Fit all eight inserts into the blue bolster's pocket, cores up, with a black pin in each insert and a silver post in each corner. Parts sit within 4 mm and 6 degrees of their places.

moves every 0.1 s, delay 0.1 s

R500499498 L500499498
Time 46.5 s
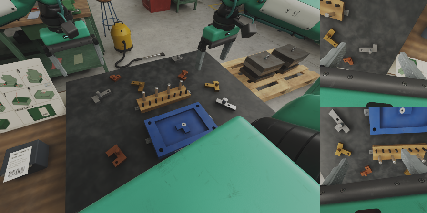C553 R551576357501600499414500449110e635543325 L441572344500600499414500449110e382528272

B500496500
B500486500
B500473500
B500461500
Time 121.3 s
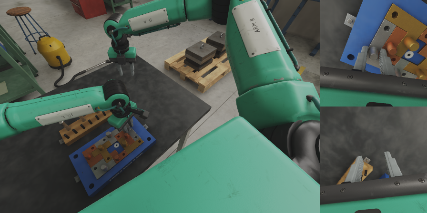C553 R464609381499600500600501501045e552527361 L471632319500600499450499413025e387570279

L500498499
L500491498
L499482498
L496480500
L492482502500499500500
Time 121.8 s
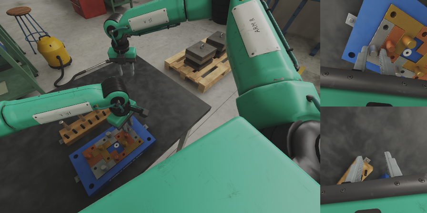C553 R464609381500600500600500501045e552527361 L471628319500600500450499413025e387568279

L482486506500495500500
L470491510500492500500
L460496514501489500500
L455499516501487500500
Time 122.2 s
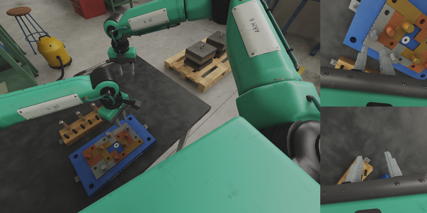C553 R464609381499600500600501501045e552527361 L463622322500600499456499410025e382564276

L454501517500487500500
L455503516500488500500
L462505513501490500500
L468506511501491500500
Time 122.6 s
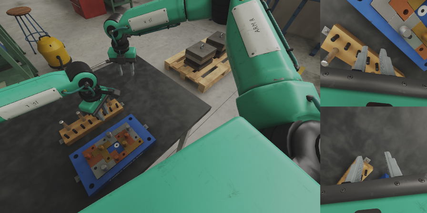C553 R464609381500600500600500501045e552527361 L443623330500600500474500403025e374564268

L478508507500494500500
L487510504500497501500
L495507502
L499502500
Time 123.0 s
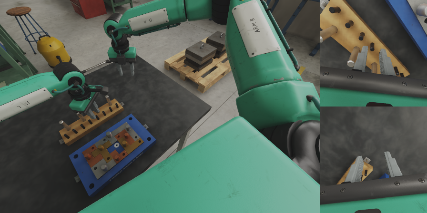C553 R464609381500600500600500501045e552527361 L433627334500600500483500401025e371566264

hold
hold
hold
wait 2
L501499500
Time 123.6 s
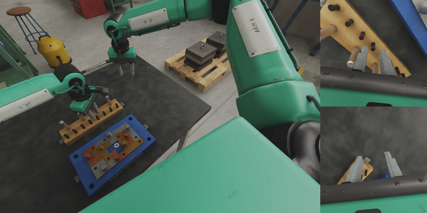C553 R464609381500600500600500501045e552527361 L432628334500600500483500401025e371566264

hold
hold
hold
L500503499
L500507499
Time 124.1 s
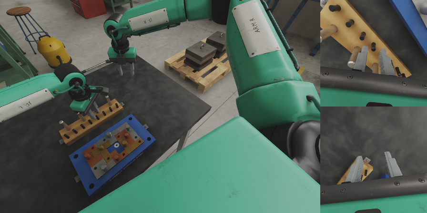C553 R464609381500600500600500501045e552527361 L432628334500600500483500401025e371566264

L500509499
L500508499500500500495
L500507499
L500505499
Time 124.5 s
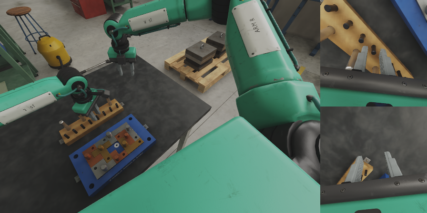C553 R464609381500600500600500501045e552527361 L432632335500600500483500401020e371568264

L501502498
L501501498
L500500499
hold
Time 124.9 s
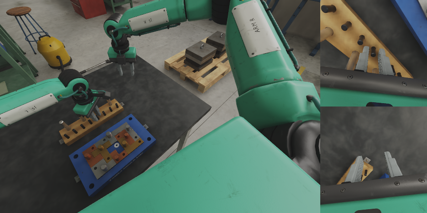C553 R464609381500600500600500501045e552527361 L432633334500600500483500401020e371569264

hold
L500499499500500500480
hold
hold
hold
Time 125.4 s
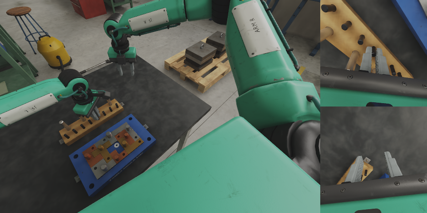C553 R464609381500600500600500501045e552527361 L432633334500600500483500401009e371569264

L501497499
L501486499
L501475498
L505469492500497500500
L512468485500494500500
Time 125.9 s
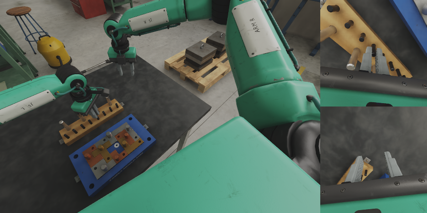C553 R464609381500600500600500501045e552527361 L432628334500600500483500401009e371567264

L521473474500491500500
L529479465500488500500
L532486461500487500500
L533491460500487499500e501497502
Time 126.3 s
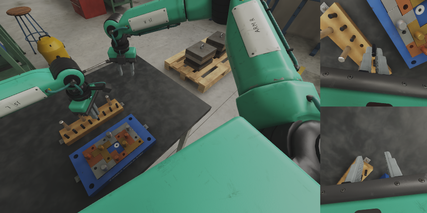C553 R464609381500600500600500501045e552527361 L441616324500600500497500400009e370562263

L534496459500486499500
L534499459499486500500
L534502460499487500500
L532507462499488500500
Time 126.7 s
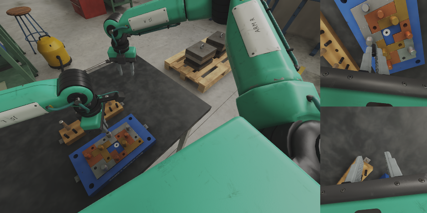C553 R464609381500600500600500501045e552527361 L456613306500600501518501402009e372561266

L526512469500490500500
L518516477500492499500
L511517486500495499500
L505515493500498500500
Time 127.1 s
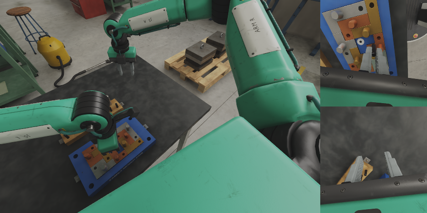C553 R464609381499600500600501501045e552527361 L467619293500600500533500406009e377565271

L502509497
hold
hold
hold
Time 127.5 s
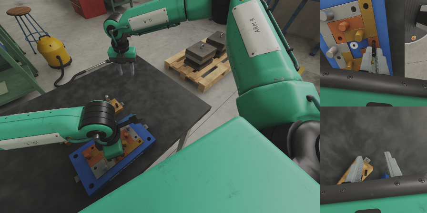C553 R464609381500600500600500501045e552527361 L468623291500600500535500406009e378568271

L500500500
L502502500
L503503500
L502504500
L501504500
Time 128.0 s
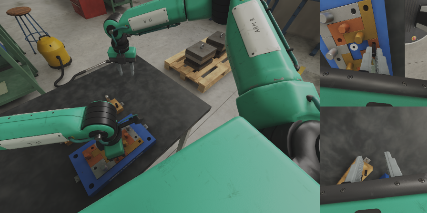C553 R464609381500600500600500501045e552527361 L469624292500600500535500406009e378569272

L501504499
L500504498
L500504499
L500504499
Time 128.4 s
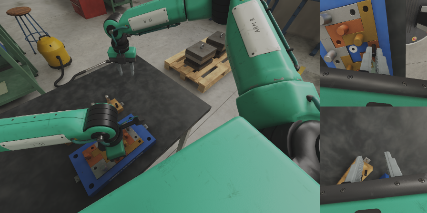C553 R464609381500600500600500501045e552527361 L469626292500600500535500406009e379570272

L500504499
L500503499
L500502499
hold
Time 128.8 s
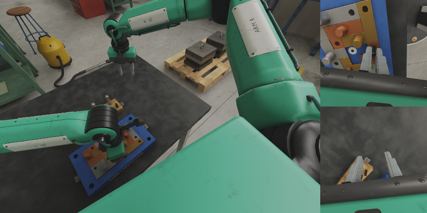C553 R464609381500600500600500501045e552527361 L469628292500600500535500406009e379572272

hold
L500500499500500500510
L500500499500500500508
hold
hold
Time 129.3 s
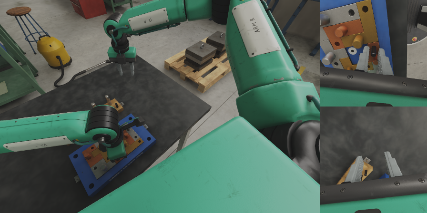C553 R464609381500600500600500501045e552527361 L469628292500600500535500406018e379572272

L500496498
L500488498
L499482500
L494484505
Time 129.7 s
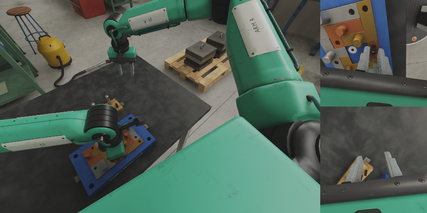C553 R464609381500600500600500501045e552527361 L469626292500600500535500406017e379571272

L487488511500499500507
L476492518500497500500
L468495525500496500500
L463498530500496500500
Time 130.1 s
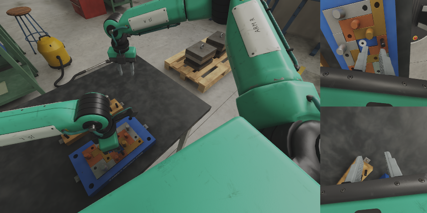C553 R464609381499600500600501501045e552527361 L463621297500600500537500407024e375567269

L461500531500495500500e485494482
L461502532501495500500
L461503532501495500500
L461504531500495500500
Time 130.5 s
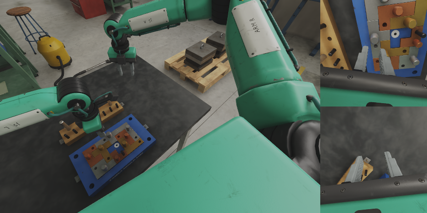C553 R464609381499600500600501501045e552527361 L446621311500600500543500410024e368565261

L464505529500495501500
L470506525501496501500
L476507519
L484509512501499500500
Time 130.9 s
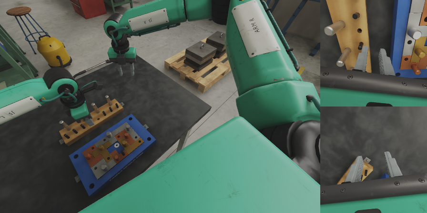C553 R464609381500600500600500501045e552527361 L431624325500600500550500413024e366565257

L491509507
hold
L500500500
hold
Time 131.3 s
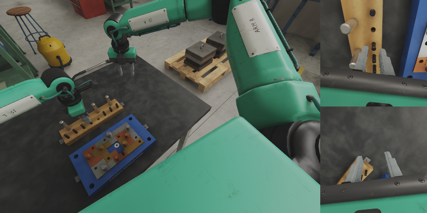C553 R464609381500600500600500501045e552527361 L426628329500600500550500414024e366567257

hold
L500503499
L500507499
L501510499
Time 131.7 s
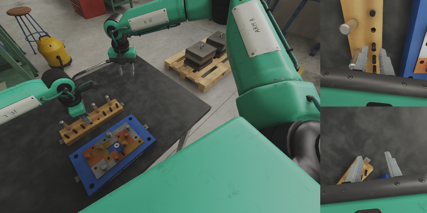C553 R464609381500600500600500501045e552527361 L426629329500600500550500414024e366567257

L501509499500500500496
L501507499
L500505499
L500503499
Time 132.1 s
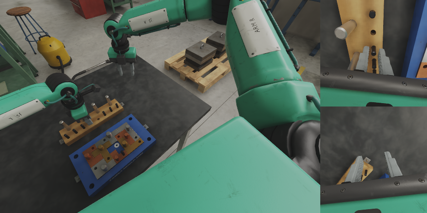C553 R464609381500600500600500501045e552527361 L426633329500600500550500414020e366569257

hold
hold
L501499499500500500480
hold
hold
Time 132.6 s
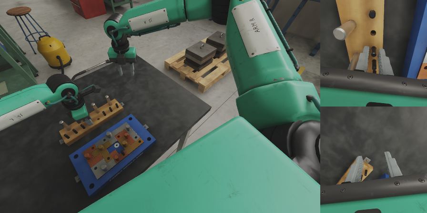C553 R464609381500600500600500501045e552527361 L426633329500600500551500414012e366570257

hold
L500498499
L500489499
L501479498
L504477495
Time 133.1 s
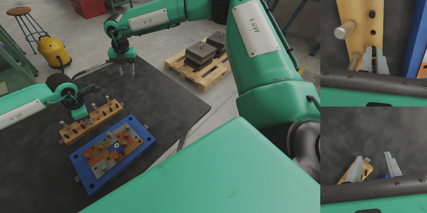C553 R464609381500600500600500501045e552527361 L426632329500600500551500414009e366569257

L508480490
L516483482
L524487473
L529491468e500496501
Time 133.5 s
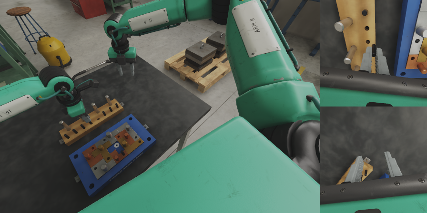C553 R464609381500600500600500501045e552527361 L430623324500600500550500414009e365565256

L530494467
L526498471
L521502477
L515506484
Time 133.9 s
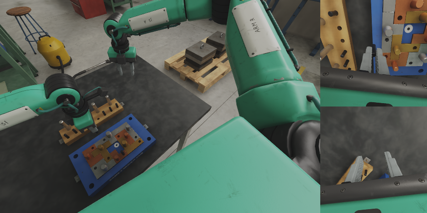C553 R464609381500600500600500501045e552527361 L442620311500600501551500414009e365564257

L508508490
L504506494
hold
hold
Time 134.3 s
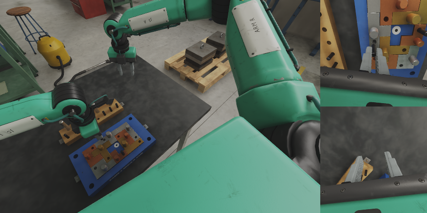C553 R464609381500600500600500501045e552527361 L446623306500600500551500414009e366566258

hold
L500500500
L502502501
L503503501
L503504500
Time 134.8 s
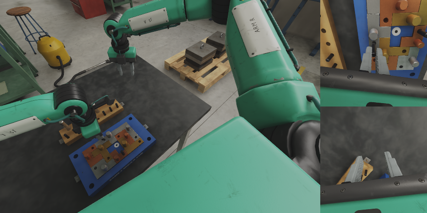C553 R464609381500600500600500501045e552527361 L447624307500600500550500414009e367567258

L502504500
L501504500
L500504499
L500504499
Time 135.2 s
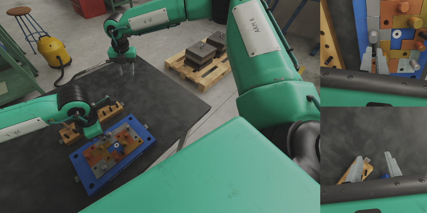C553 R464609381500600500600500501045e552527361 L447626307500600500551500414009e367568259

L500504499
L500504499
L500504499
hold
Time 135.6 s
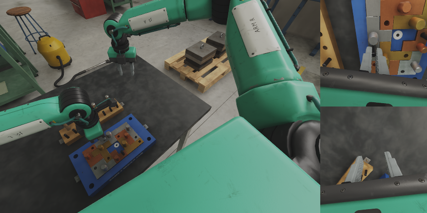C553 R464609381500600500600500501045e552527361 L447628307500600500551500414009e367569259

hold
L500500499500500500510
L500500499500500500508
hold
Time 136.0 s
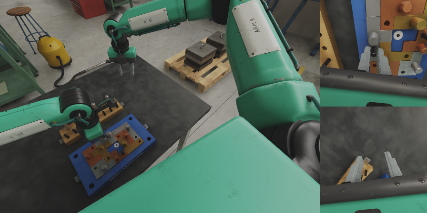C553 R464609381500600500600500501045e552527361 L447629307500600500551500414019e367569259

L501493499
L501484499
L497481501
L490483504500500500507
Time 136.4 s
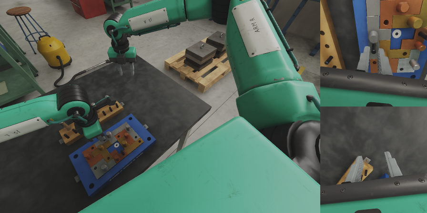C553 R464609381500600500600500501045e552527361 L447624307500600500550500414017e367568259

L480489510
L470495516
L463500520
L461503521
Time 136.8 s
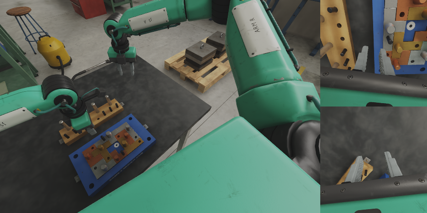C553 R464609381500600500600500501045e552527361 L436621313500600500550499414024e364565255

L465506519
L470508516e496500493
L479510512
L488511507
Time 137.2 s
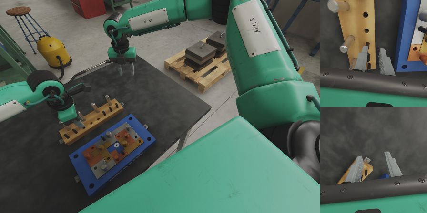C553 R464609381500600500600500501045e552527361 L422624321501600500551499414024e362565250

L494509502
hold
hold
L501499500
hold
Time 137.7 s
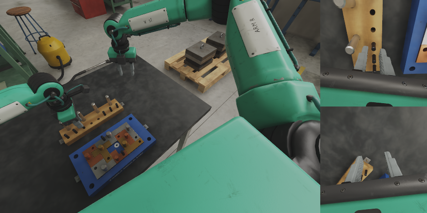C553 R464609381500600500600500501045e552527361 L419627323500600500550500414024e361566249

L501500499
L501503499
L500507499
L500509499
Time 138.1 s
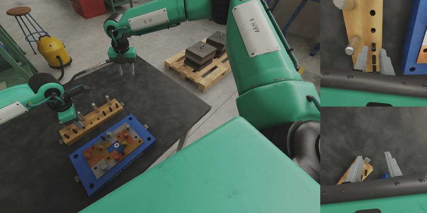C553 R464609381500600500600500501045e552527361 L419628323500600500551500414024e361567250

L501509499500500500496
L501507499
L501505499
hold
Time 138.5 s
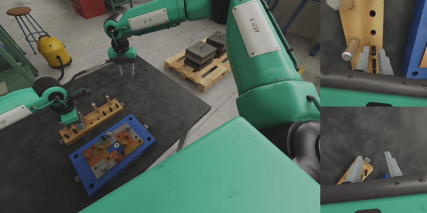C553 R464609381500600500600500501045e552527361 L419632323500600500550499414020e362569250

L500500499
L500500499501500501480
hold
L500499499500500500500
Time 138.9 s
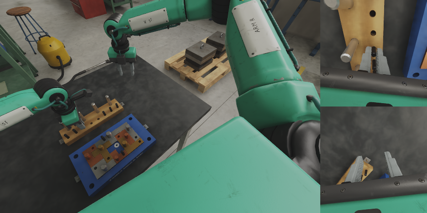C553 R464609381500600500600500501045e552527361 L419633323500600500551500414009e362569250

hold
L501497499
L501487499
L502477498
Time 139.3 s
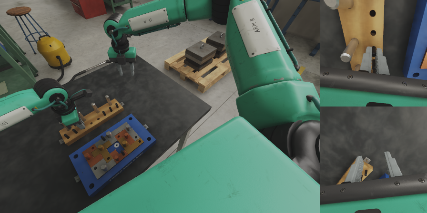C553 R464609381500600500600500501045e552527361 L419633323500600500551500414009e362569250

L505474494
L511475489
L520478480
L528481472
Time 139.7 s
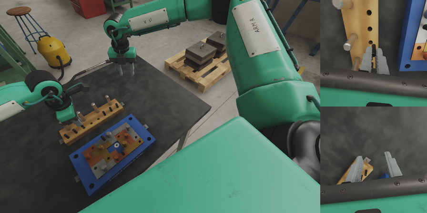C553 R464609381500600500600500501045e552527361 L422623321500600500551500414009e361564249

L532485467
L534489466e502494505
L535492465
L535495465
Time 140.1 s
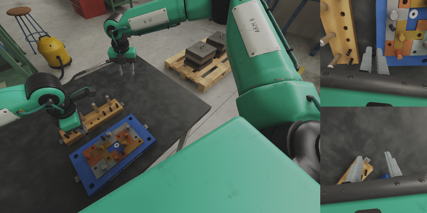C553 R464609381500600500600500501045e552527361 L435616307500600501550501414009e361561250

L534499467
L531504470
L524511475
L517516482
